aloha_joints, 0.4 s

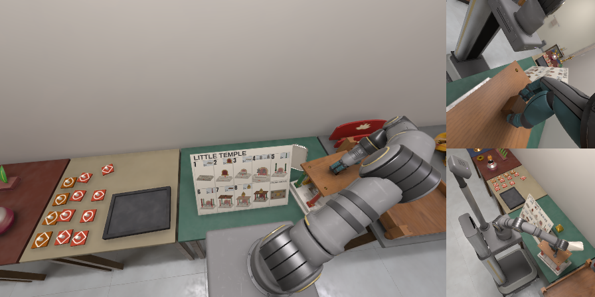R joints 67 47 17 68 7 93 -158, 329 -335 209, 14 -5 -99, -20 98 -8, 29, tips 13 17 105, 18 59 105, 4 59 105. Torso joints 582. Base. Camera 15 148 789, 62 -7 -78, -12 -99 0
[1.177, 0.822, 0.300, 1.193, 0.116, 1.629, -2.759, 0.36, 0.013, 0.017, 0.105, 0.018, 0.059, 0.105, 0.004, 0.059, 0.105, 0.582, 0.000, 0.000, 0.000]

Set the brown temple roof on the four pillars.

[1.177, 0.824, 0.299, 1.200, 0.115, 1.620, -2.762, 0.18, 0.014, 0.034, 0.100, 0.018, 0.047, 0.103, 0.004, 0.052, 0.102, 0.583, 0.000, 0.000, 0.000]
